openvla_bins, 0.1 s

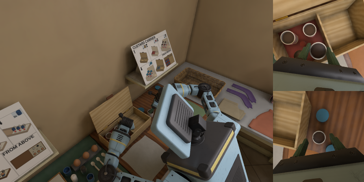R 126 147 1441, -36 63 69, 29 -62 73, 72. L -84 287 1255, -11 42 90, 97 -16 19, 52. Base. Camera 1141, 0 -76 -65

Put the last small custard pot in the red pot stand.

128 128 128 128 128 128 168 128 130 130 128 128 128 108 128 128 128
